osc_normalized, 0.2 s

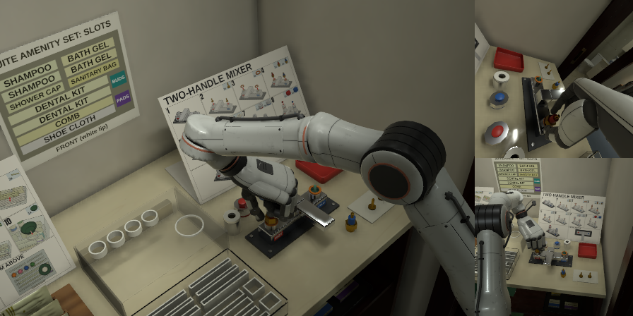R 614 25 86, 1 -1 -100, -62 -79 0, 17, tips 21 40 176, 22 94 178, 9 62 105, -14 57 93, -30 56 84. Base. Camera -11 595 964, 61 -47 -64, -64 -76 -6

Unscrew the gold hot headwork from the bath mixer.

[0.000, 0.000, 0.000, -0.006, 0.004, -0.405, 0.82, -0.001, 0.023, 0.002, 0.000, -0.023, 0.002, 0.000, 0.000, 0.000, 0.000, 0.000, 0.000, 0.000, 0.000, 0.000, 0.000, 0.000, 0.000]
